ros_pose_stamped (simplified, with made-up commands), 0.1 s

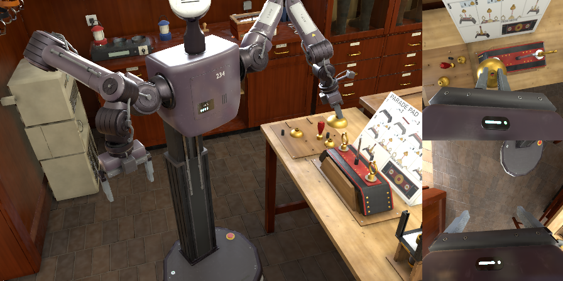R 283 -394 408, 0 0 -100, 0 100 0, 110. L 289 493 278, 23 31 -92, 79 -61 0, 20. Base. Camera 1049 -622 1061, -69 45 -57, 59 81 -7
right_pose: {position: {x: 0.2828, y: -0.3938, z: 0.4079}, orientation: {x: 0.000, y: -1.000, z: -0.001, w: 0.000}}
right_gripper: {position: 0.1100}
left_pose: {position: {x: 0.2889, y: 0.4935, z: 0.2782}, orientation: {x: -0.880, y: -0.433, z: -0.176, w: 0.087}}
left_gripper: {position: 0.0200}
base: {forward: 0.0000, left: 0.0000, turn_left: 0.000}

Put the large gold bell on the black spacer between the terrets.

right_pose: {position: {x: 0.2843, y: -0.3934, z: 0.4078}, orientation: {x: 0.000, y: -1.000, z: -0.001, w: 0.001}}
left_pose: {position: {x: 0.3356, y: 0.4874, z: 0.3032}, orientation: {x: -0.861, y: -0.472, z: -0.170, w: 0.091}}
left_gripper: {position: 0.0000}
base: {forward: -0.0001, left: 0.0001, turn_left: 0.000}
